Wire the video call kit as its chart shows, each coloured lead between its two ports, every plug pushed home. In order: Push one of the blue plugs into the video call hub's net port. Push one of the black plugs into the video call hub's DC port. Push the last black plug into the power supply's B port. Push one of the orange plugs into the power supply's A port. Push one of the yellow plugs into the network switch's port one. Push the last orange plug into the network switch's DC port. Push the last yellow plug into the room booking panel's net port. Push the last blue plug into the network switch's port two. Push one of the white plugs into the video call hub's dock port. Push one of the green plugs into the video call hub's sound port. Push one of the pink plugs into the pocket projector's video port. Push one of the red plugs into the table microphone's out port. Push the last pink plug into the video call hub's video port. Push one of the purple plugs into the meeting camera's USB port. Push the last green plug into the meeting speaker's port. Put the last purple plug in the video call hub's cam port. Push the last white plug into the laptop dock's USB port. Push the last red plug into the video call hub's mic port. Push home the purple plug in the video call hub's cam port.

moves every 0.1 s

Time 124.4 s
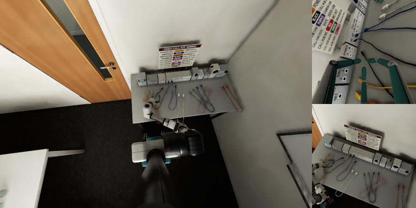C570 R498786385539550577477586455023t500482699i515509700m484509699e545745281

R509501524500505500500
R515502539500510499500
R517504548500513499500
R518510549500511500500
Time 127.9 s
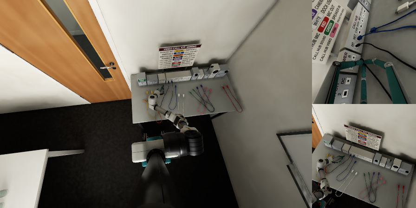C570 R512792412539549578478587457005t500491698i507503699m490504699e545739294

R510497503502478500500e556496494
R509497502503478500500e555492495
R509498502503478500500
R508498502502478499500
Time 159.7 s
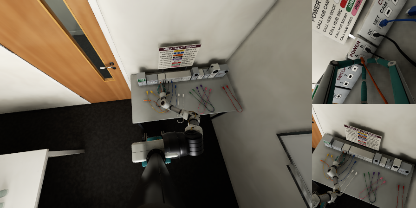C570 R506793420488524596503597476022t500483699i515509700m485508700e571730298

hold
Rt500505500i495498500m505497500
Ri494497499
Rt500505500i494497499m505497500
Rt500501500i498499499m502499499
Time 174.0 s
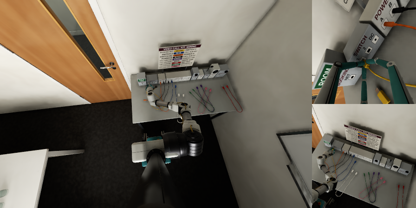C570 R471790422489555583508584446007t500497696i511507698m488507698e551721317

R499499505i471490488m529489488
Rm529490488
Rm528490488
Rt500506498i472490488
Rt500505498
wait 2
R500498502t500502499i486495495m514495495
R500498500t500500501i500500501m500500501
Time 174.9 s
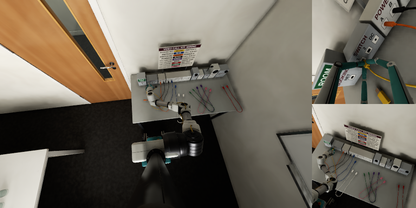C570 R471790423489555583508584446008t500497696i511508698m488508698e551721317

Rt500499500i501500500m499500500
Rt500498500i501501500m499500500
Rt500497500i501501499m499501499
R500499499501500500500t500497500i502501499m499501499
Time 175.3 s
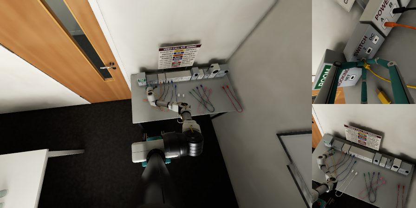C570 R471790422489555583508584446012t500495696i513509699m486509699e551721317

R500501496505500500500t500496500i503502500m497502500
R500503492509500501500i502501500
R500505489512500502500i500500501m499501500
R500506488514501502500t500494501
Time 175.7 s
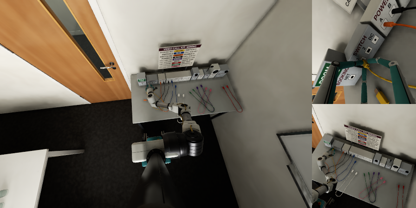C570 R471791421489548587507588453019t500491696i516510699m483511698e551723314

R500506488515501502500t500492503i500499501m500499501
R500506489515501502500t500492502m500499501
R500506489515500502500t500495502
R500506490514500502500
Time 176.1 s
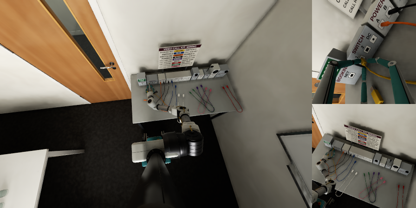C570 R471792418489532594504595468024t500483699i516509699m483510699e549728310

R500504492
Ri501500500
R499499497502500500500
hold
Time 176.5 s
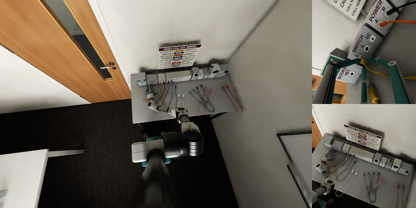C570 R472793417488525596503597476025t500481700i516509700m484510699e547729308

hold
hold
Rt500505500i495497500m504497500
Ri491495500m509495500
Rt500505500i495498500
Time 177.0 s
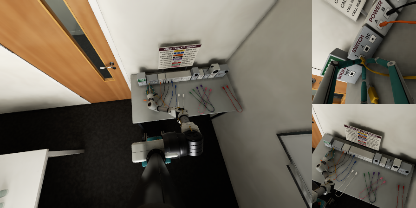C570 R472793416489524596503597476016t500485700i513507700m487507699e547729308

Rt500505500i495497500m504498500
Rt500503499i497498499m502499499
Rt500509496i487492495m510494495
Rt500502499i498499499m502499499
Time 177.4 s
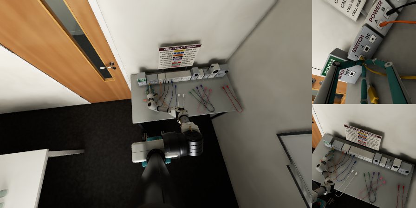C570 R472793416489524596503597476004t500491698i507504699m493504698e547729308

Rt500507498i492495497m509495497
Rt500512496i485492493m516491494
Rt500516494i480489490m520488491
Rt500514495i482490492m518490492
Rt500513495i483491492m516490492
Rt500512496i484491493m515491493
Rt500511496i485492493
Rm514492494
Rt500510497i486492494
hold
Rm513492494
Ri487492494
Rt500509497i487493495m512493495
R499498500i488493495
R499496502t500508497m511493495
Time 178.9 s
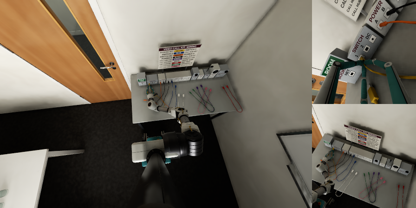C570 R472793417489524596503597476002t500492698i506504699m494504698e547729308

R498495504i489494495
R499495506
R499496507
R499497509t500509497i488492495m512492495
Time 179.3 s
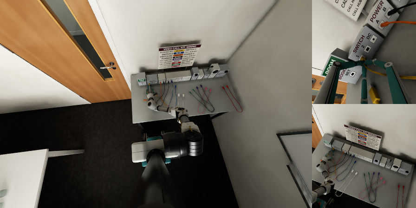C570 R471792418488524596503597476002t500493698i506504698m494505698e547729309

R499497510t500510497i485491494m514491494
R499497511t500511496i484490493m516490493
R500496511m516489493
R499497509
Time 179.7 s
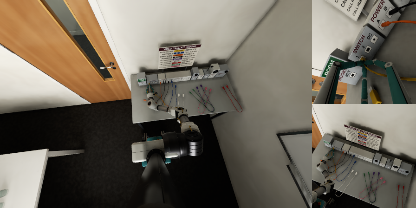C570 R471792419488524596503597476002t500494697i506505698m494506698e546729310

hold
hold
Ri483489493m516488493
Rt500511496i483489492
hold
hold
Rm517488492
Rt500512496i482488492m518487492
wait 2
R500497504t500510497i484489493m515488493
R500497501t500500499i495495497m505494497
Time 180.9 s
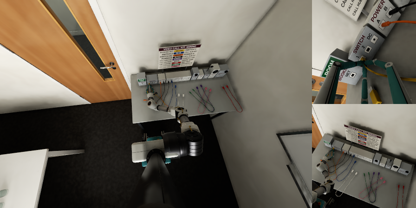C569 R471792419488524596503597476002t500494697i506505698m495506698e546729310

R501497499t500490502i507502501m492501501
R501496498t500486502i511505501m488504501
R501494495t500486503i513506502m487505502
R500493491t500494501i507504501m493504501
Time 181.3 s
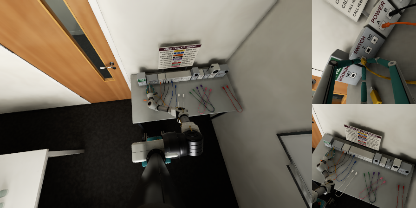C570 R472791418489524596503597476027t500479700i517510699m483510700e547729309

R501488487m498501500
R501484483500499500500t500501500m501500500
R504485474500497500500i499500500
R506490466499494499500e536497495
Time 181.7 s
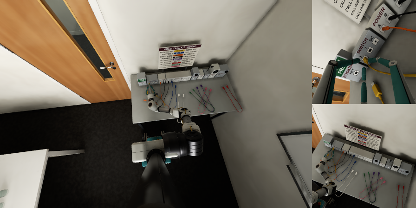C570 R473787411487525596504597476028t500480700i518510699m483510700e553729308

R507494466499488498500e543491498
R507496472498483497500
R507496479498479497500
R506497483497478497500
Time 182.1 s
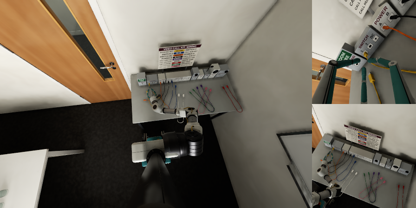C570 R474786403473527592510596475027t500480700i517510699m483510700e567725307

R505498485497477496500
R505497487497477496500
R505498488497477496500
R505497489497477497500
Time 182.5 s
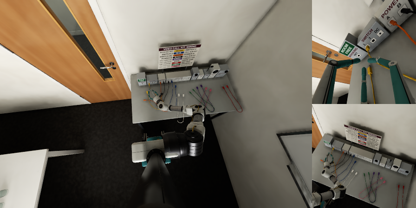C570 R474785397449532580522595476027t500480700i517510699m483510700e580716310

R504497489497477497500
R504497490496477496500
R503498491496477496500e511457526
R504499491496477495500
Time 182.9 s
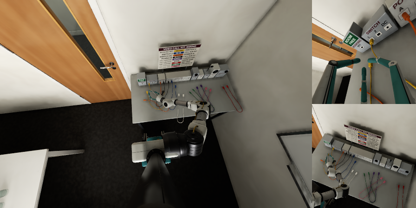C570 R473785393431536563531593480027t500480700i517510699m483510700e586707314

R504500492496477495500
R505500492496477495500
R505499492496477496500
R504499491496477496500
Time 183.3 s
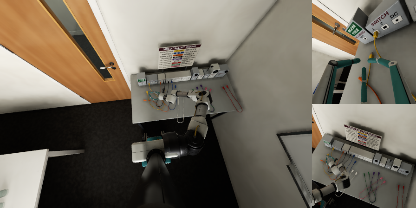C570 R474786389421541545538591485027t500480700i517510699m483510700e581688327

R504498490496477495500e465457532
R503498489496477495500e466467525
R503500488496477495500e467475519
R503501486496478495500
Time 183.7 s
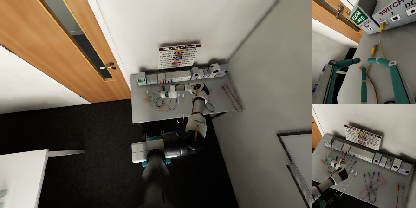C570 R475787384413546519546589494027t500480700i517510699m483510700e571676336

R503504481497480496500
R503507477497484496500
R503510477498490498500
R502509481499495499500
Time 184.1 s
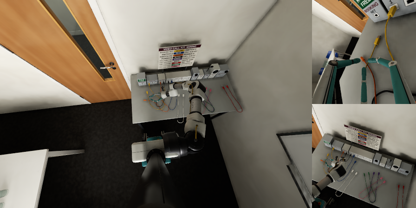C570 R477790376413550502550587499027t500480700i517510699m483510700e564673339

R501506487
hold
hold
hold
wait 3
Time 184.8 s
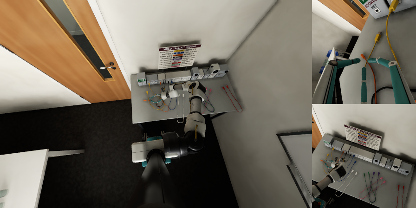C570 R477791374413550501550587499027t500480700i517510699m483510700e564675339

R487499498500500497500t500503499i498498499m503498499
R474500498500501493500t500507498i492495498m508495498
R458499498500501488500t500502499i498499499m502499499
R450501498500501484500t500499501i501501501m499501501
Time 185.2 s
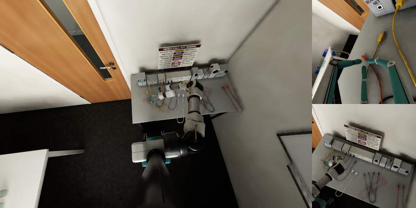C570 R468792373418557502557582499017t500484698i513508698m487507698e559672341

R452505498500501487500
R461510498i502501501m498501501
R475514498500501496500
R485514499
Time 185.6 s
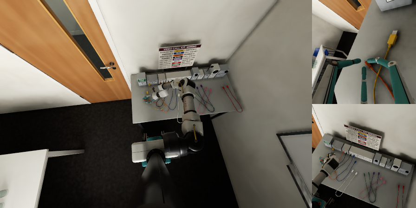C570 R457796373423564502564577498023t500482700i516509699m485509700e545669343

R493510499
hold
hold
hold
R499500499t500503500i498499500m503498500
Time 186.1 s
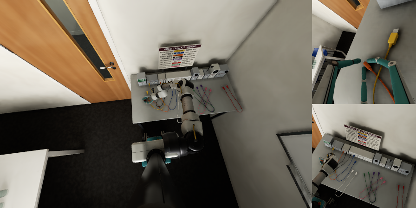C570 R456798373424565503565576498023t500482700i516509699m485509700e543671343

R499501499t500506500i496497500m505497500
hold
Rt500506500i496497500m505497500
R500500499t500504500i496498500m504498500
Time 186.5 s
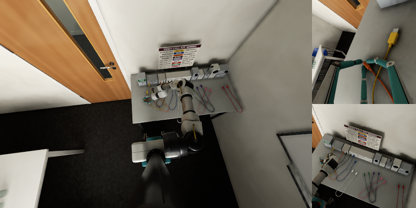C570 R456799373424565503565576498013t500488700i513507700m489506700e543672343

R499500499t500503498i496498498m505498498
R493499499t500505497i491496496m510495496
R486498499i491496496
R480497499t500507498i487494496m513494495
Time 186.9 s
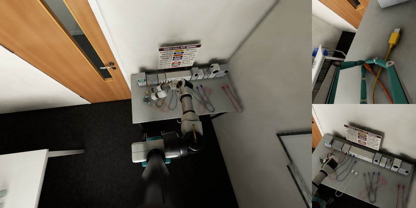C570 R454799373424565503565576498007t500493698i512505699m490504699e541672343

R479497499t500506498i487494495m514495494
R485498499i486494495
R492499499i486495495m514495494
hold
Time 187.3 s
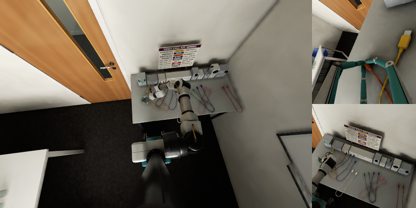C570 R449798374424565502565576498005t500494697i511504699m491503699e538672343

hold
hold
Rt500502500i493498498m507498498
Rt500499500i500500501m500500501
Ri501500500m499501500
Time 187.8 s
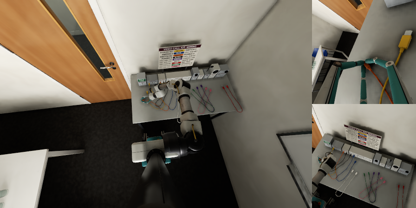C570 R449798373424565503565576498007t500494698i512504699m490503699e538672343

Rt500498500i501501500m499501500
Rt500498500i501501499m499501499
Rt500497500i502502499m498501499
Rt500493501i504503500m496503500
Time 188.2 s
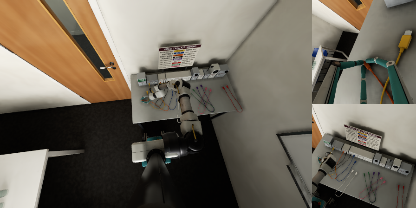C570 R449798373424565503565576498011t500492697i513506699m488504699e538672343

Rt500492501i503503500m496504500
Rt500493502i501502501
Rt500496501
R499497499t500498501m499501501
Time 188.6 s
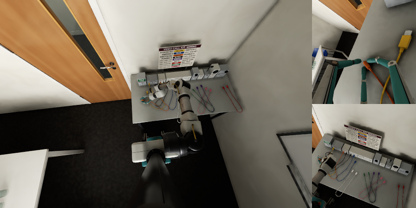C570 R449798374424565503565576498022t500483699i516508699m485508699e538672343

R499495499i500501500
R499491499
R500488499
R504486499500500501500
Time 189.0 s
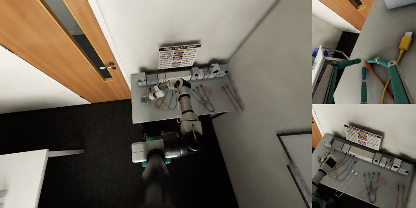C570 R449796373424565503565576498024t500482699i516509700m484509700e538671343

R513488499500500502500
R526491498500500505500
R539493498501500509500
R545494498501500512500
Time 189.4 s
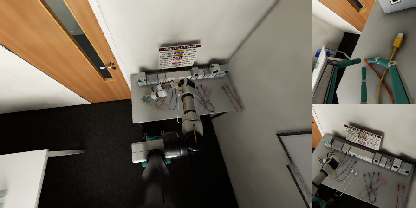C570 R456793373421561503561579498024t500482699i516509699m484509700e547670343

R544496497500500512500
R535496498500499510500
R526498498500499506500
R516498499
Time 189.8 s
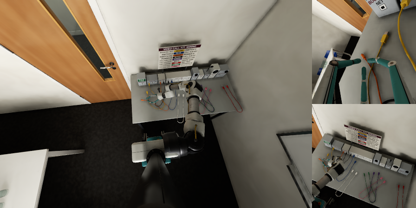C570 R468791373414551503551586499024t500482699i516509699m484509700e559674340

R508499498
R503499498
hold
hold
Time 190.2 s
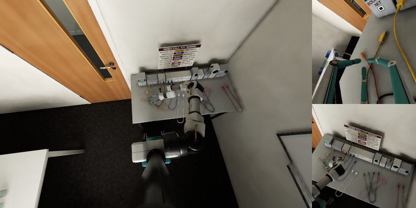C570 R471791373414551503551586499024t500482699i516509699m484509700e561674340

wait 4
R488500499500503501500
R477502499500505501500
R466505498500507501500
R463507498500507500500e490518498
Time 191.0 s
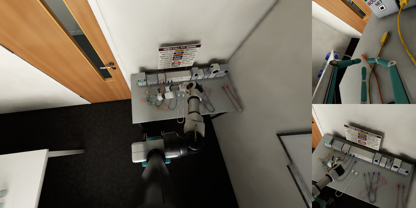C570 R465792373413550506550587496024t500482699i516509699m484509700e559677339

R468510498500505500500
R476512499
R484512499
R490511499
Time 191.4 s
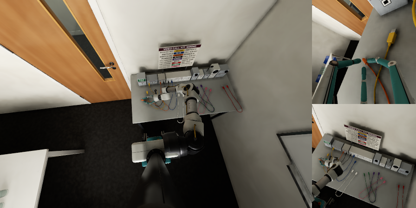C570 R456796373414550510549587494024t500482699i516509699m484509700e555682339

R495507499
hold
hold
hold
R500501499t500503500i498499500m503499500
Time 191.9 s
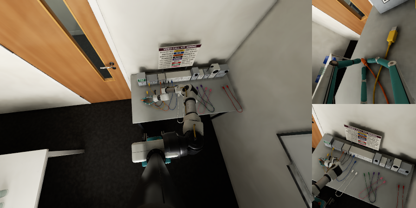C570 R455798373414550510549587494024t500482699i516509699m484509700e554684338

R500502499t500505500i496498500m505497500
R500503499t500505500i496498500m505497500
R499504499t500505500i496498500m505498500
Rt500504500i496499500m504499500
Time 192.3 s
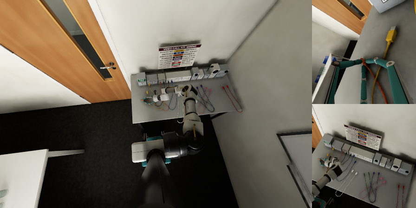C570 R455799373414550510549587494012t500488699i512505699m489505700e554685338

Rt500502499i497500499m504499498
Rt500503499i496500499m505499499
hold
hold
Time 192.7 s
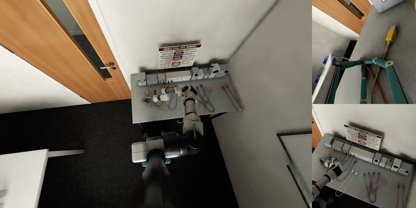C570 R455799373414550510549587494006t500491699i510503698m492503699e553685338

hold
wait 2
Re495499501
Re491497502
R500497499e491493503
